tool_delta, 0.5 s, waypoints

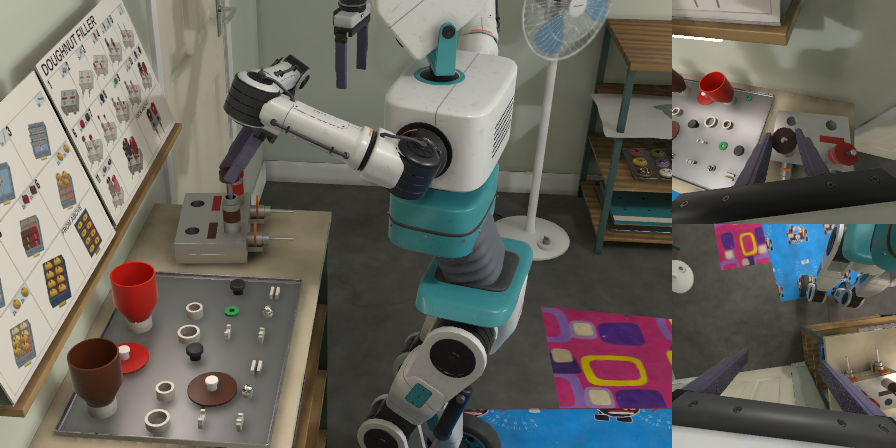R 44 830 2086, 0 100 0, -37 0 -93, 128. L -230 915 1726, -55 82 -17, -30 0 96, 42. Base. Camera 1128, 0 52 85, 100 -1 0

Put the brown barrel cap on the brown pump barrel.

L494500508500500500490 B500500500
